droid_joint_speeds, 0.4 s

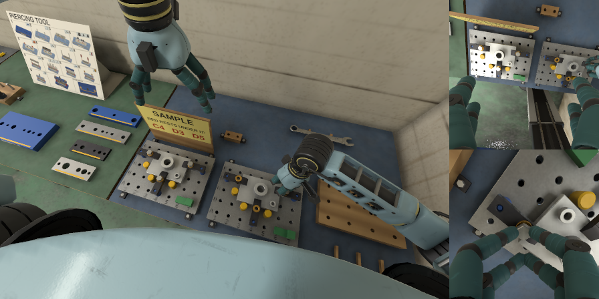R joints 25 45 -55 126 -133 98 120, 330 -153 81, 0 0 -100, -55 84 1, 10, tips 19 -14 130, 19 13 131, -19 5 128, -19 -5 128. L joints 116 48 -87 119 116 -100 164, 362 142 396, 0 0 -100, 0 -100 0, 112, tips 19 66 131, 19 -66 131, -19 -66 131, -19 66 131. Torso joints 831. Base. Camera 118 10 653, 48 7 -87, 15 -99 0

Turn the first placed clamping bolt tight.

[-0.19, -0.06, 0.23, 0.00, -0.09, 0.09, 1.00, 1.00, 0.000, 0.000, 0.000, 0.000, 0.000, 0.000, 0.000, 0.000, 0.000, 0.000, 0.000, 0.000, 0.00, 0.00, 0.00, 0.00, 0.00, 0.00, 0.00, 0.00, 0.000, 0.000, 0.000, 0.000, 0.000, 0.000, 0.000, 0.000, 0.000, 0.000, 0.000, 0.000, 0.000, 0.000, 0.000, 0.000]
